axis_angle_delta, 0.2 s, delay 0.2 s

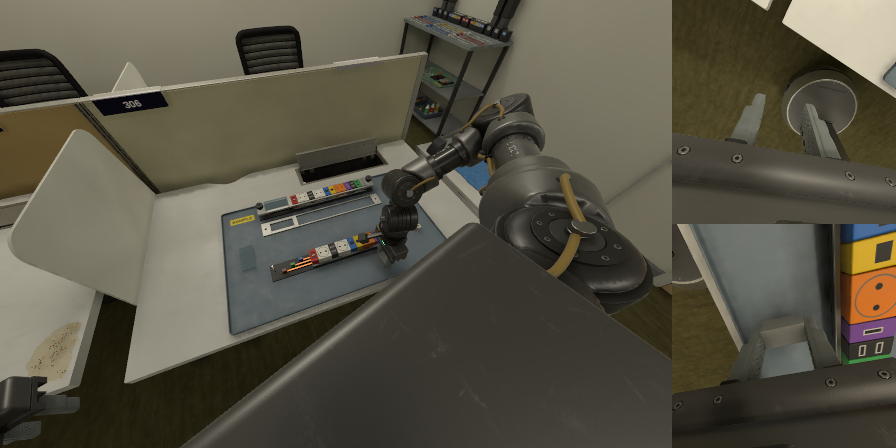R 302 -379 42, 0 0 -100, 96 -26 0, 44. L 360 349 207, 0 0 -100, 0 -100 0, 42. Base. Head -36 53. Camera 111 -44 688, 49 -36 -80, -59 -81 0

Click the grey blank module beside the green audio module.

right position: 2.5 -4.1 4.3; rotation: -0.03 -0.01 -1.00 0.5; gripper: 3.4
left position: 0.0 0.0 0.0
